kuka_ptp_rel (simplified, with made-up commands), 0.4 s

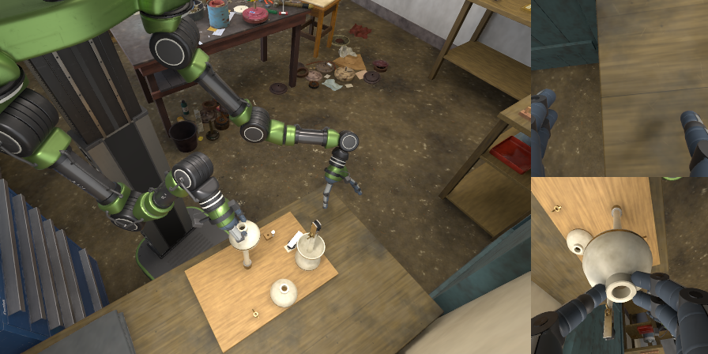R joints -33 15 126 -27 -102 -124, 505 21 1116, 19 32 -93, -86 51 0, 24, tips 0 -21 145, 12 21 146, -12 21 146. L joints 35 30 58 38 -106 20, 619 457 874, 49 -12 -86, -44 -89 -13, 126, tips 0 75 145, 12 -74 147, -12 -74 147. Torso joints 690. Base. Camera 826 -237 1890, -40 45 -80, 76 65 -1

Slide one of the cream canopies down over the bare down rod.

R: PTP_REL {A1 -0.04, A2 0.72, A3 -2.25, A4 -0.12, A5 -1.15, A6 -0.56}
R: GRIP(9.4)
L: PTP_REL {A1 -1.44, A2 -4.53, A3 8.25, A4 -1.03, A5 -1.44, A6 -2.08}
L: GRIP(108.1)
L: SET_thumb({thumb_x 0.0, thumb_y -12.6, thumb_z 0.2})
L: SET_index({index_x 0.0, index_y 12.7, index_z 0.2})
L: SET_middle({middle_x 0.0, middle_y 12.7, middle_z 0.2})
